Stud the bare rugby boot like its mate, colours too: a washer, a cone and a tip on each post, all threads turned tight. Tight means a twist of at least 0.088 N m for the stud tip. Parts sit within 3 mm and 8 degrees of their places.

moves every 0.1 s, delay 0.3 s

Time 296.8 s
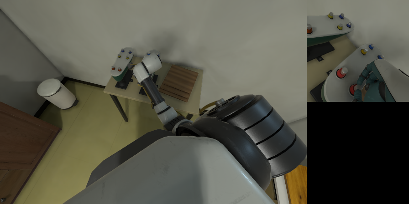C562 R492649382499600500515500599002t515534606i518559608m507544564r490541557l478541552e519627288 E467561

R499499497499541499500
R499499497500527500500
R500499497500512500500
Rt510522486r499501500
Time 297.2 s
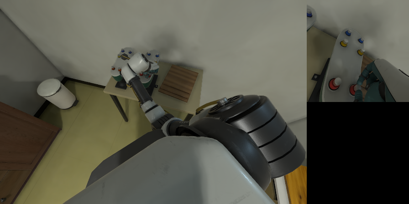C562 R492649381500600500567500574002t513535606i518558608m507545563r490542556l478542551e507622292 E467561

hold
hold
Rt505512494i502489494
Rt499500500i500499500r501500500
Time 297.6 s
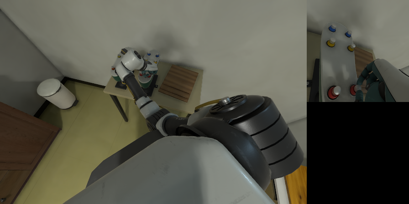C562 R492649381500600500574500567002t512535606i518558608m507545562r490543556l478542551e506621293 E467561

R500499497t500498500i500502500
Rt500495501i500504500
Rt501489500i499511500m500499503r500499502l500499501
Rt501485501i497520499m500499506r500497504l501498505
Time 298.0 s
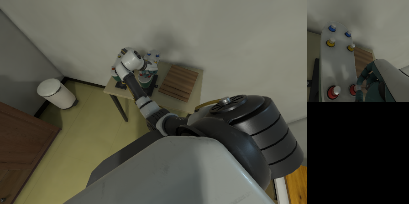C562 R492649381500600500575500566003t511534606i518559608m507545562r490543556l478542551e506621294 E467561

Rt502488501i498514499r499498506l501499504
Rt503493500m499500506l501498504
Rm499500505r500500502l500499504
Rt502499499i500499500m500499505r500500502l500500504
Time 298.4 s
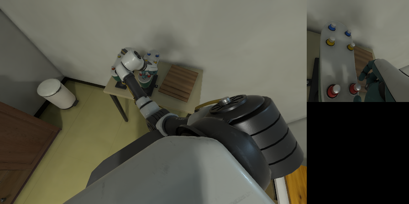C562 R492650381500600500575500567026t513519607i516577607m507544568r490540560l478540554e506621294 E467561

R500494499501499500500r500500502
R500486499501497500500r500500502
R501478499500493500500r500500502l501500501
R504471500500488500500r500500502
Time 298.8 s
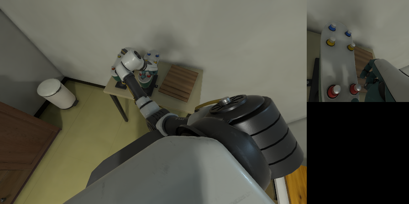C562 R492649381500600500574500567028t516517607i516577607m506543574r490540564l478539559e506621294 E467561

R509467502500484500500
R516467505500483500500
R520471507500482500500
R521477508500482500500
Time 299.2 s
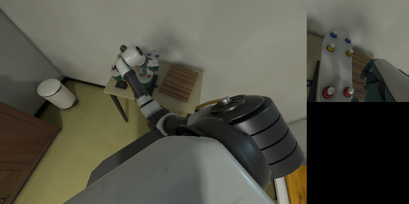C562 R494639382500600500564500577028t516517607i516577607m506543574r490540566l479539560e507621295 E467561

R517483506500482500500
R512487504500483500500
R507491501500486500500
R503495500
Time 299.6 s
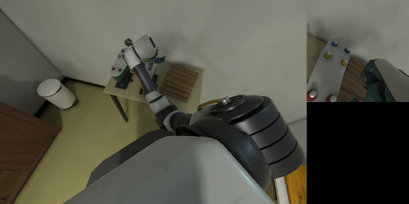C562 R501630385500600500543500590028t516517607i516577607m506543574r490540566l479539560e517622299 E467561

hold
hold
hold
hold
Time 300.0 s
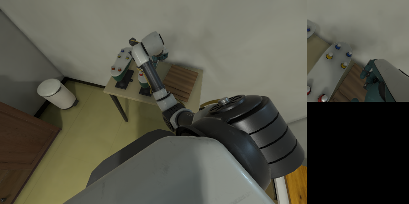C562 R503628386500600500531501595028t516517607i516577607m506543574r490540566l479539560e522623301 E467561

hold
hold
hold
hold
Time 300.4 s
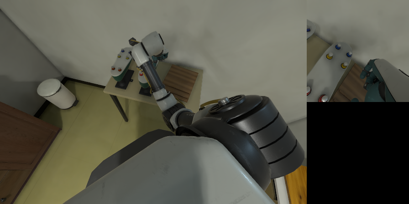C562 R503628386500600500531501595028t516517607i516577607m506543574r490540566l479539560e522623301 E467561

hold
hold
hold
hold
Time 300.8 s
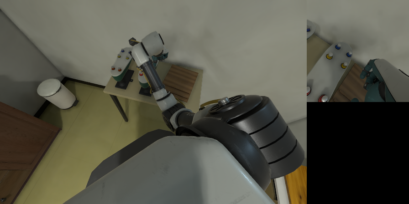C562 R503628386500600500531500595028t516517607i516577607m506543574r490540566l479539560e522623301 E467561

done
